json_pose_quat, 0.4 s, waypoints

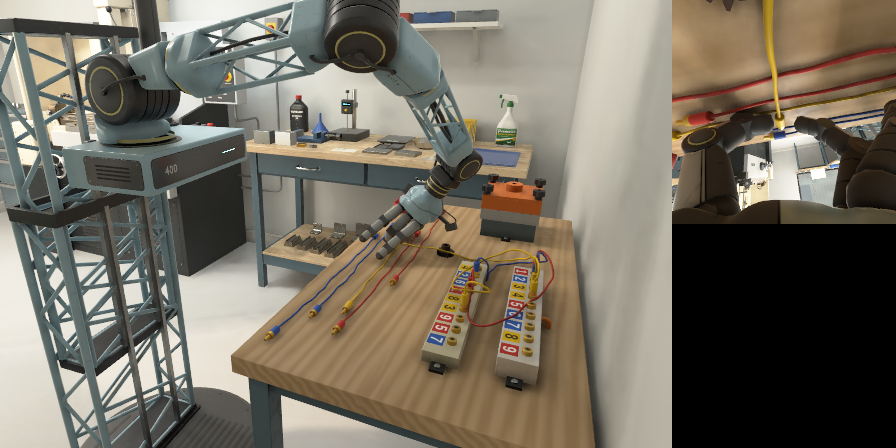R 541 339 890, -53 4 -85, -30 -94 14, 25, tips 0 -25 158, 30 125 156, 0 23 160, -30 125 157. Base. Camera 775 -762 1350, -32 88 -35, 94 34 0
{"arm": {"position": [0.541, 0.339, 0.890], "rotation": [0.028, 0.947, -0.166, -0.274], "gripper": 0.025, "thumb": [0.000, -0.025, 0.158], "index": [0.030, 0.125, 0.156], "middle": [0.000, 0.023, 0.160], "ring": [-0.030, 0.125, 0.157]}, "base": [0.000, 0.000, 0.000]}

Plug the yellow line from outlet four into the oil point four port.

{"arm": {"position": [0.539, 0.337, 0.884], "rotation": [0.037, 0.946, -0.166, -0.277], "gripper": 0.016, "thumb": [0.000, -0.021, 0.158], "middle": [0.000, 0.018, 0.160]}}
